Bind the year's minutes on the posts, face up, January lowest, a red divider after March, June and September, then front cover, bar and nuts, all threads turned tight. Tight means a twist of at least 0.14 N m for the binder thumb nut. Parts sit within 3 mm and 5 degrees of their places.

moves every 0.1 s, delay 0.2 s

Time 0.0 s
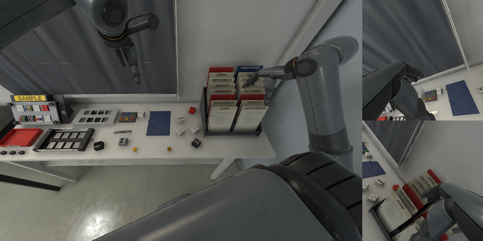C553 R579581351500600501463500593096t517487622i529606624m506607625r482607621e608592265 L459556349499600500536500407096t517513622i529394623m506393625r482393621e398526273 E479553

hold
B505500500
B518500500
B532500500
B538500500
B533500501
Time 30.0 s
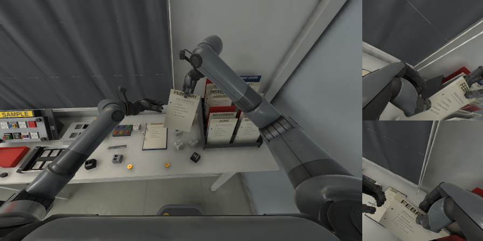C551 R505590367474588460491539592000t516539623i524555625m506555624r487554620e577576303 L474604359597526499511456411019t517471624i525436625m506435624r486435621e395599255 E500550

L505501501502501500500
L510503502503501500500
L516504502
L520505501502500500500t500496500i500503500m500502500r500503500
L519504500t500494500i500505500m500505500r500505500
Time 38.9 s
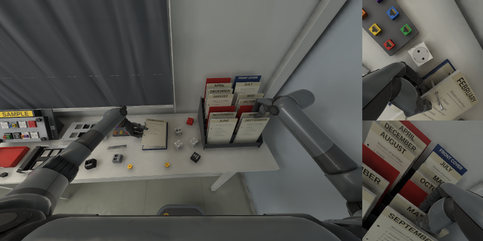C551 R602620363500600504495496600004t516535624i524554626m506555625r487557621e617587249 L438666366590544504544410501020t516476625i525440624m506440623r486440620e403595277 E500550

R499495502499500500500t505533485r500495498 L492503498499500511500t502484497r500499500
R499488503498500500500t505531485i498479490m500491495 L490503498t502482497
R498477505497500500500r500495498 L486502498t502479496
R497466507497500500500 L484500498i500498500m500498500r500498500
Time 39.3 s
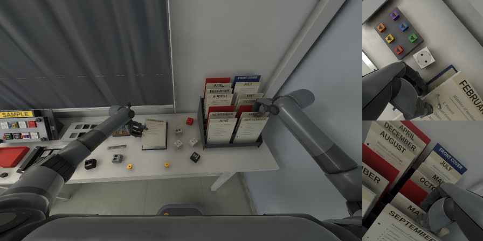C551 R602619363500600503495497600000t516539623i524555625m506556624r487556621e616587249 L436666366577564504564423502027t516481624i525438624m506438624r486438621e401593277 E500550

R496456509497500500500 L486497498499500499500t503478495
R497450509497500500500 L494487500500500494500t500499500i500498500m500498500r500498500
R500447507498500500500 L498476499500500489500t499508502
R501446506499500500500 L499465499501500484500t499509503
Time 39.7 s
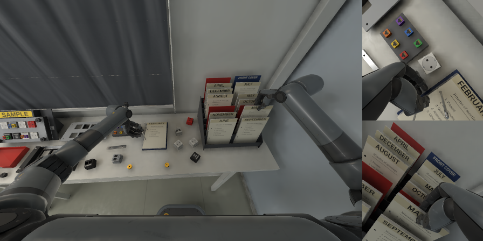C551 R601606365500600499495501600000t516539623i524555625m506556624r487556620e618581255 L432665366576564503564424503009t518462621i525436624m506436624r486436621e400592276 E500550

R501445506 L498458500501501481500t499506502
R499445507499500500500 L498456499502501479500
R495449508 L502457499505503480500e490493493
R491455507499500500500 L508462499508506483500
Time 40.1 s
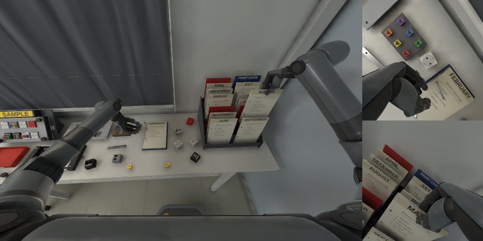C551 R601583368500600497495503600000t516539623i524555625m506555624r487555620e619572265 L431651366588547504547411502018t517470623i525435624m506435624r486435621e396590274 E500550

R481467505497500501500 L516467498512509489500
R470481502496500503500 L523472497517510493500
R458494501495500504500 L527476496520510495500
R450504499494500504500 L528478496520510496500
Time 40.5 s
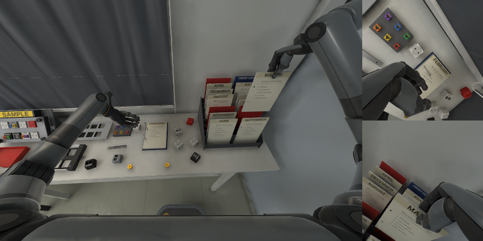C551 R597564371500600494495506600000t516539623i524555625m506555624r487555620e617563275 L436634365597524500524404488019t517471624i525435624m506435624r486435621e393588270 E500550

R446508498494500504500 L530477496521509497500
R444509498494501505500 L532476496523508497500
R445508498493501505500 L532476495523506498500
R446508498493500505500 L532475495523504499500
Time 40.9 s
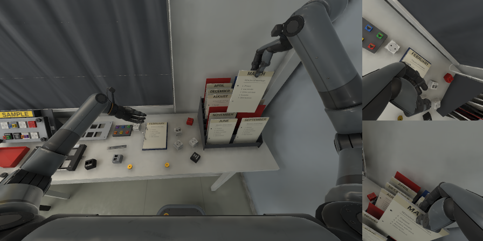C551 R577565370494599485495514599000t516539623i524555625m506555624r487555620e611563283 L448623363598520492514411457019t517471624i525435624m506435624r486435621e392592265 E500550

R447508498494500505500 L532475495523502500500
R447508499494500505500e482498517 L532475494523501501500
R446508498494500505500e483492517 L530477494521501502500
R447508498494500505500e479496517 L526480495518500502500
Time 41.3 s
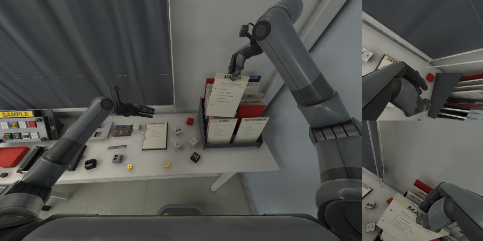C551 R553568369487596476494523597000t516539623i524555625m506555624r487555620e602566292 L462613361597522492509431428019t517471624i525435624m506435624r486435621e393596259 E500550

R447510498494500505500 L519485496513500501500
R449513499494501504500 L511491497508500500500
R454519499494501504500 L504497499
R459526499495500504500 L501499500501500500500
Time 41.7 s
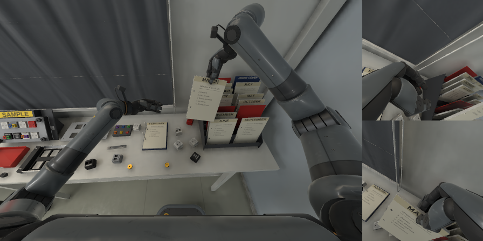C551 R529572368480592467492532594000t516539623i524555625m506555624r487555620e592564300 L473604359597526498510453412019t517471624i525435624m506435624r486435621e394599256 E500550

R467531498496500503500
R474531498497500503500
R484523499
R490515499499500501500m500493497r500498499
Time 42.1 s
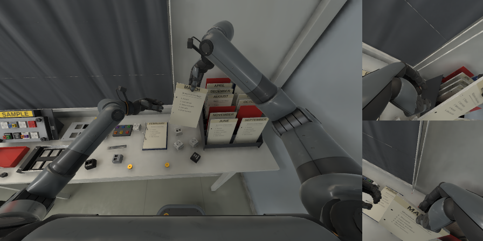C551 R511583367476588460491539592000t516539623i524555625m506555624r487555620e583569303 L474603359596526498510456411019t517471624i525435624m506435624r486435621e395599255 E500550

R496506500
R499501500
hold
hold
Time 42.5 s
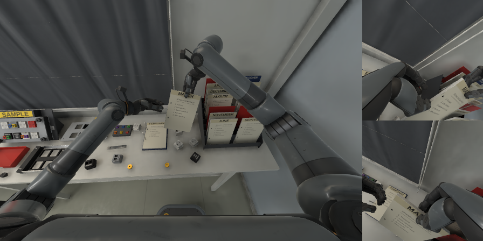C551 R506590367474587458490541591000t516539623i524555625m506555624r487555620e580572303 L474603359596526498510456411019t517471624i525435624m506435624r486435621e395599255 E500550

L505502499501498500500
L511503498502497501500
L517504498502497501500
L520505498t500496500i500502500m500502500r500503500
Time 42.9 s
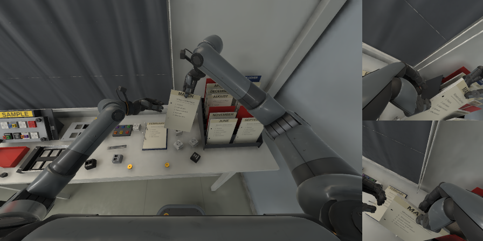C551 R506590367474587458490540591000t516539623i524555625m506555624r487555620e580572303 L475604359596526500511457411019t517471624i525435624m506435624r486435621e395600255 E500550

L519504499501499500500t500494500i500504500m500505500r500505500
L515503499t500494500i500504500r500505500
L509502499t500494500i500504500m500505500r500505500
Lt500494500i500504500m500505500r500505500
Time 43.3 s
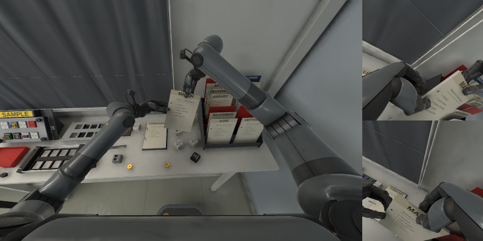C551 R506590367474587459490540591000t516539623i524555625m506555624r487555620e580572303 L483606359596527503514459410014t517468624i525437624m506438625r486438621e400604255 E500550

Lt500494500i500504500m500505500r500505500
R500500499t504524490i499484493m500494498 Lt500499499i500505500m500505500r500503500
Rt501509497i500494498m500498499r500499500 Li500505500m500500499r500500499
Rt500499500i500501500m500501500r500501500 Li500505500m500499499
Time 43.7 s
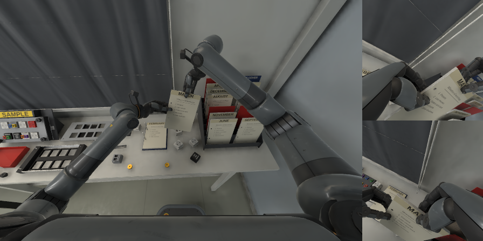C551 R506590367474587459491540591000t516539623i524555625m506555624r487555620e580572303 L485606358596527503515459410004t516463625i524442625m506443625r487443621e401605256 E500550

Rt500499500m500502500r500502500 Lt502484495i500505497m500504498r500502499
Rt500499500i500502500m500502500r500502500 Lt504472489i499511494m500509497
Rt500499500i500503500m500502500r500502500 Lt506464483i499516491m500511495r500504498
Rt500495500i501507500m500505500r500505500 Li499517492m500511495r500505498
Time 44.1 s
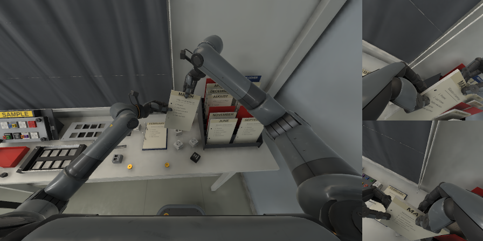C551 R506590367474587458490541591004t516536624i524556625m506557624r487557620e580572303 L485606358596527503515459410002t516463624i524446625m506444624r487443621e401605256 E500550

Ri501507499m500506500r499506500 Lt506467484
Ri500504499r500505501 Li499518492m500512494
Rt501499500i500500499
R500499500i500499500
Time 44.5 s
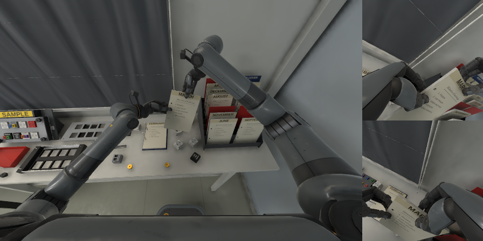C551 R506590367474587458490541591014t516532624i525563625m506562624r486562620e580572303 L485606358596527503514459410000t516460623i524445624m506444625r487444621e401605256 E500550

R501496502
R502492504i500499500r500498500
R506488506501500501500
R510485507502499501500m500499500 L499500500
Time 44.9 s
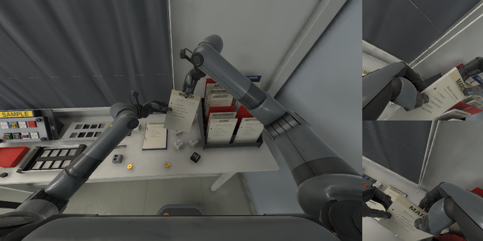C551 R506590368474587458490541591016t517531624i525564625m506564624r486564621e580572303 L485606358596527503515459410000t516460623i524444625m506444625r487444620e401605256 E500550

R518488507505496502500i500499500m500498500 L497502500498499499500
R526494505508494504500 L494504501495499498500
R534502501511493505500 L489507502492499497500
R538509498514494504500 L483510503489498496500
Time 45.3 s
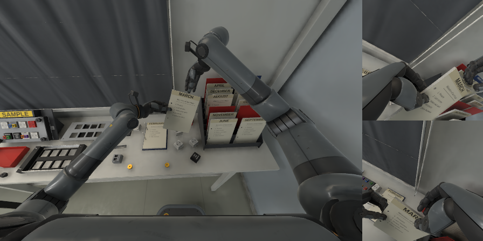C551 R510584371474588461487537592016t517531624i525563624m506563624r486563621e582570303 L484607359596527503515458410000t516460623i524444625m506445624r487445620e401605255 E500550

R541514496516496503500 L478515503485498495500
R541515496516498501500 L474517504483498494500
R539516496516501498500e532511464 L473518504483498494500
R537516497516504495500 L474518504483497495500
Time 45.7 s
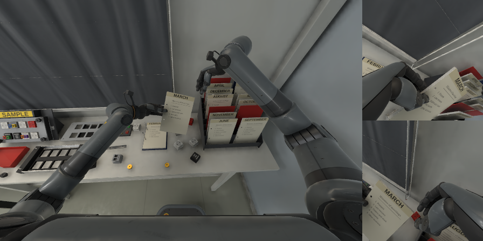C551 R526587371471593477478517596015t517531624i525563625m506562624r486563621e595577292 L477611360598522502514443419000t516460623i524444625m506445624r487445620e398603255 E500550

R533514497515506493500 L474518504483497495500
R529514496513507492500 L473518504482497494500
R526514497512508491500 L474518504482498494500t505469484
R525513497512508490500 L474517505483498494500
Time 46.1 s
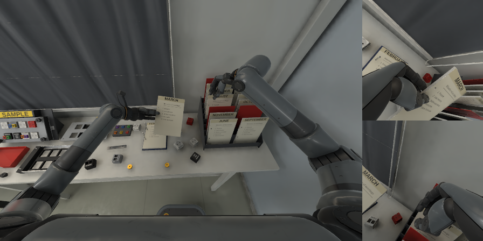C551 R542594371477597501482495598015t517531624i525562625m506562624r486563621e608581277 L466619362599514501512423437000t516460623i524444625m506445624r487445620e396600257 E500550

R522512497511508491500 L474518505483497494500
R518510498509507492500 L474518504482497494500
R512507498507505494500 L474518503483497495500
R507504499504503496500 L475517504484498495500
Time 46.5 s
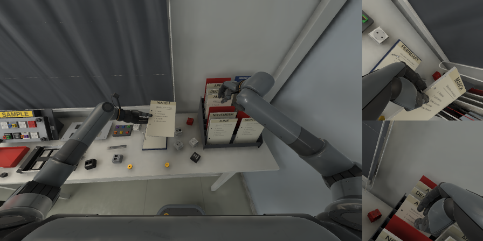C551 R553600370491597520492479597015t517531624i525562625m506562624r486563621e612584266 L455626364600505503506409460000t516460623i524444625m506445624r487445620e397599261 E500550

R503502500 L477519504484498495500
R501501500 L480520503486498495500
R501501500500500500500 L485523502490498497500t505469485i498520491m500512494r500502499
L491523501494499498500
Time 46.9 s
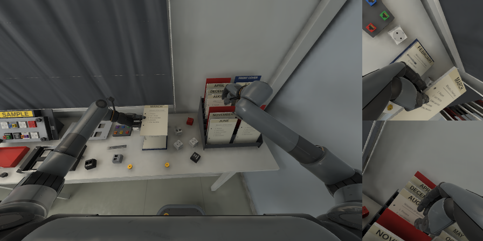C551 R557601370498596527495473596015t517531624i525562625m506562624r486563621e613586263 L444634365600498506499401484000t516460623i524444625m506445624r487445620e398597267 E500550

L496523500497500499500
L499522500
L500516501
L501510500
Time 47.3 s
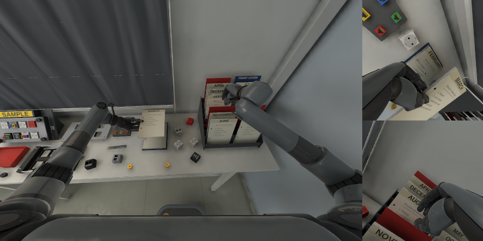C551 R557602370498596527495472596015t517531624i525562625m506562624r486563621e613586263 L439644366600495508495400495000t516461624i524445625m506445624r487445620e402597273 E500550

L500505500
hold
hold
hold
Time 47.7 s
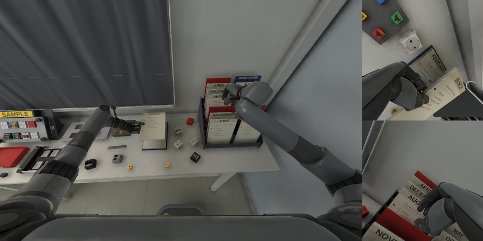C551 R557602370498596527495473596015t517531624i525562625m506562624r486563621e613586263 L439650366600495508496400495000t516461624i524445625m506445624r487445620e404597274 E500550

hold
R500501500 L500500499
R500503500 L500502499499500499500
R500505500 L500504499
R500505500 L500505500499501499500
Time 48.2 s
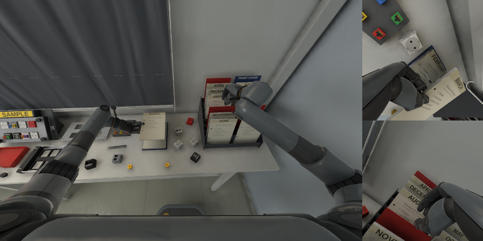C551 R557602370498596527495473596015t517531624i525562625m506562624r486563621e613586263 L439650366600496508496400495000t516461624i524445625m506445624r487445620e404597274 E500550

R500505500 L500505500
R500505501 L500505500500500499500
R500505501 L500505499
R499504500 L500505499
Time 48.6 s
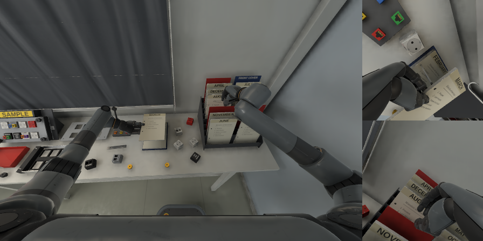C551 R557604370498596527495473596015t517531624i525562625m506562624r486563621e613587262 L439652366600495507495400496000t516461624i524445625m506445624r487445620e406597276 E500550

R499504500 L500505500
R500505500 L500505500
R500505500 L501503500
R500505500
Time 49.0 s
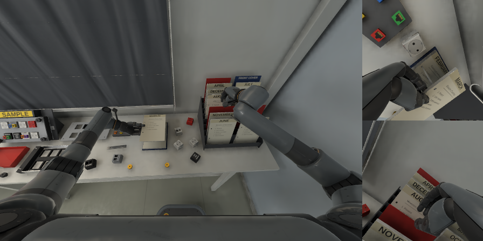C551 R557606370498596527495473596015t517531624i525562625m506562624r486563621e612588262 L439654366600494508494400496000t516461624i524445625m506445624r487445620e407597278 E500550

R500504500
hold
hold
hold
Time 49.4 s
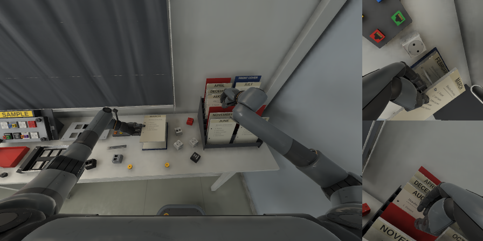C551 R557608371498596527495473596015t517531624i525562625m506562624r486563621e612588262 L439655366600494508494400496000t516461624i524445625m506445624r487445620e408597278 E500550

R501505500501501499500 L500505500500500502500
R501510499 L500511500500500505500t504475489i499514493m500510495r500501500
R500514498 L500514500499500506500t501491497i500505498m500503498
R500515498 L500513500499500507500t500501500i500499500m500499500r500499500
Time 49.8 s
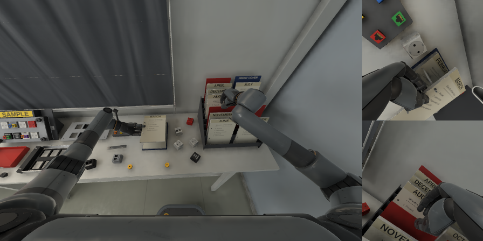C551 R557610371499596528496472596015t517531624i525562625m506562624r486563621e611589262 L439657366600496508497400496000t516461624i524445625m506445624r487445620e408597278 E500550

R501512498496500500500 L500509500500500506500t500501500i500499500m500498500r500498500
R501507497492500499500t500503500i500497500m500498500r500497500 L499504499500500505500t500500499i500498500m500498500r500497500
R500503498489500499500t500506500i500495500m500496500r500495500 L496501499498500511500t500500499i500497500m500497500r500497500
R499501499487500500500m500496500r500495500 L494500499496501518500t500503499i501494500m500494500r499494500
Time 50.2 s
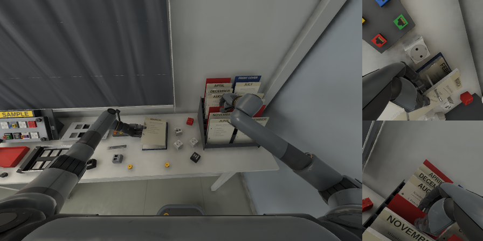C551 R557615370499597524496475597014t517532624i525562625m506562624r486562621e610591260 L439661366600506507506400496005t516465625i524444624m506444624r487444620e408597279 E500550

R499499499488500500500t500505500i500495500m500495500r500494500 L492499499496501522500t501503499e484492494
R500499498490500499500t500505500i500495500m500495500r500494500 L492499500497501522500m500497501r500497501e485490497
R499499499t500505500i500495500m500495500r500495500 L494500499498501522500r500499501
Rt500500499i500496500m500495500r500500499 L497503499498500523500t501496498
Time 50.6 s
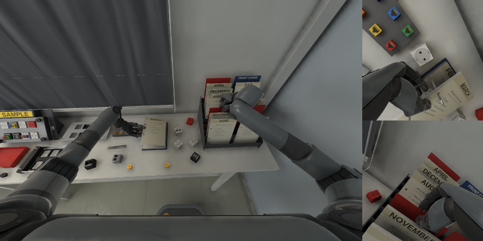C551 R557616368500600507496493600002t517538624i524557625m506557624r487556621e610587266 L436662366594532505532405501018t516473624i525438624m506438624r486438620e403596276 E500550

Rt501513495i500494497m500498498r500496498 L498506500498500523500t501493498
R500500500t503525489i499487494m500496497r500496498 L501507501499500521500t500494499
R501496501499500500500t505534482i499483491m500493495 L501508501499500518500t500498501
R501489501t505532484r500496498 L501508500499500515500
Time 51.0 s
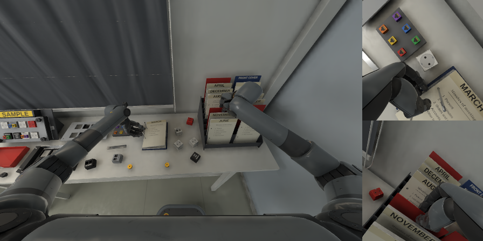C551 R557616368501600504496496600000t517539623i524554625m506554624r487553621e610586268 L434664366578562503562422503016t517470623i525438624m506438625r486438621e400593276 E500550

R500480503498500500500i499482491m500492496 L498502500500500507500
R499472504497500500500t505529485i498480490r500495498e501486513 L494494499500500498500
R499462506497500500500 L491487499501500489500
R499457506 L492484499501500483500
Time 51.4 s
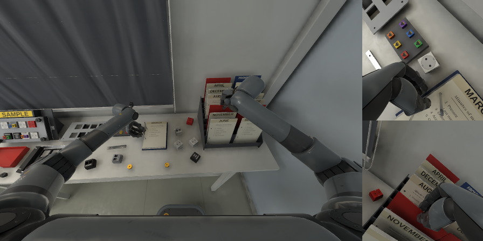C551 R557610369501600502496498600000t517543623i524555625m506554624r487553621e609585270 L433667366567574503574433503015t517469624i525438624m506438625r486438621e402593278 E500550

R499452506498500500500 L494484499501500482500
R499450506 L497485500501501483500t500502500i500498501m500498500r500498500
R500449506 L498486500500501487500
R499450506500499500500 L499484500500500491500i500498500r500498500
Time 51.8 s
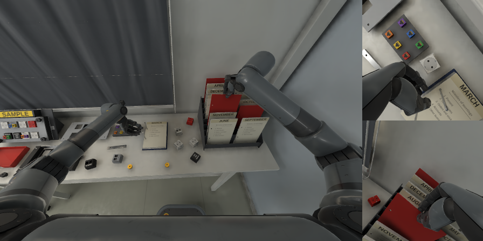C551 R557591372501600499496501600000t517543623i524555625m506554624r487553621e609577278 L431660366582556504556417503015t517469624i525437624m506438625r486438621e399592275 E500550

R496453505 L498476500500500490500
R491458504499500501500 L498467500501500487500
R482472501497500503500 L501461499504501486500
R472485499495500505500 L506459498507503486500
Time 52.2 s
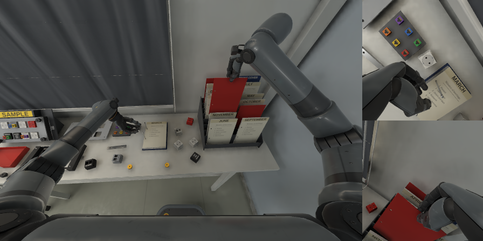C551 R556570374501600498495502600000t517543623i524555625m506554624r487553621e606568287 L431650366591542504542409502019t517471624i525435625m506436625r486435621e397591274 E500550

R463499497493501506500 L514463497512505490500
R456508495491501507500 L522469496516506495500e490501482
R452513494491501507500 L528472495520506498500
R452513494491501507500t505528486i498479490 L532474495522507499500
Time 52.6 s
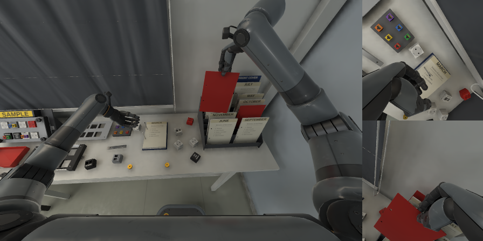C551 R543566373493599489496510599000t517543623i524555625m506554624r487553621e599565295 L435633365597526504526404487019t517471624i525435625m506436625r486435621e393590269 E500550

R454517494491500507500e477507511 L534474495524507500500
R457521494492500507500e480508508 L534474495524507501500
R462527495493501506500 L533474495523507501500
R468532496494501505500 L533475495522507500500
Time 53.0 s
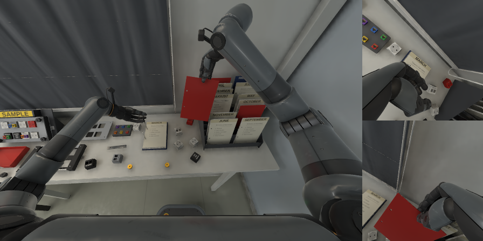C551 R522572370483596476495523597000t517542623i524555625m506554624r487553621e588567301 L449622363597524502523414454019t517471624i525435625m506436625r486435621e390592261 E500550

R475533496495501505500 L533476495523507500500
R480531497496500504500 L533476495523507500500
R487523498497500502500 L530477495521506500500
R492513499499500501500 L525481496517505500500
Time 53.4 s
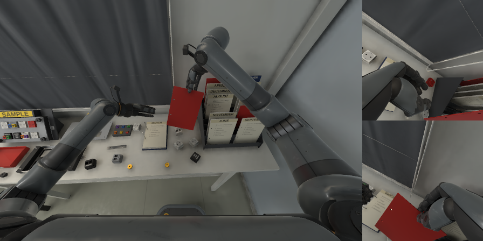C551 R509586368476592468494531595000t517542623i524555625m506554624r487553621e581573302 L464611361597526500517436425019t517471624i525435625m506436625r486435621e391595256 E500550

R496506499500500501500 L518487497512504500500
L512492498508502500500
L506496499
hold
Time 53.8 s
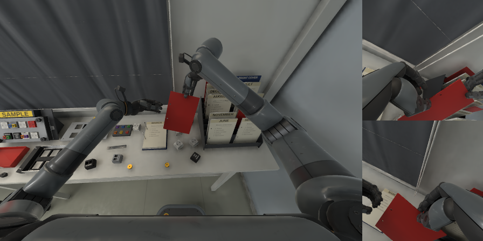C551 R505591367474591466493533594000t517542623i524555625m506554624r487553621e579577301 L473604359596526499511454412019t517471624i525435625m506436625r486435621e394598255 E500550

hold
hold
L503505502500502499500
L507510503500503499500
L513512503500503499500
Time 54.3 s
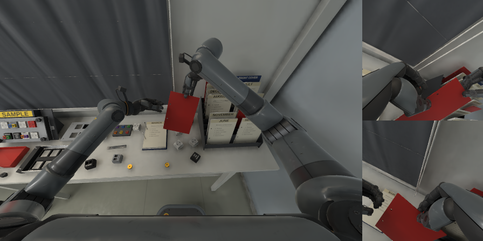C551 R505591367474591466493533594000t517542623i524555625m506554624r487553621e579577301 L474604359597526499511456411019t517471624i525435625m506436625r486435621e394599255 E500550

L517512502499502499500t500496500i500503500m500503500r500503500
L518508500t500494500i500505500m500506500r500505500
L517505498500500499500t500494500r500505500
L510501498t500495500i500505500m500506500r500505500
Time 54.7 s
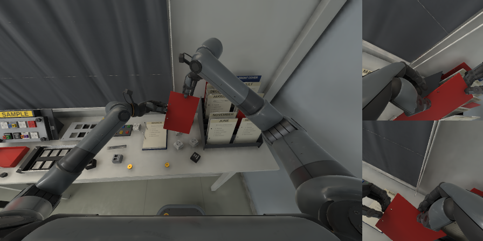C551 R505591367474591466493533594000t517542623i524555625m506554624r487553621e579577301 L480609360597524495506455411015t517469624i525437625m506437625r486437621e397601258 E500550

L503500499500500500500t500495500i500505500m500506500r500505500
Lt500495500i500505500m500506500r500505500
Rt504521491i499483493m500494497 Lt500495500i499505500m500505500r500505500
R500500500t501507498i500494498m500498499r500499500 Lt500498499m500502499r500505500
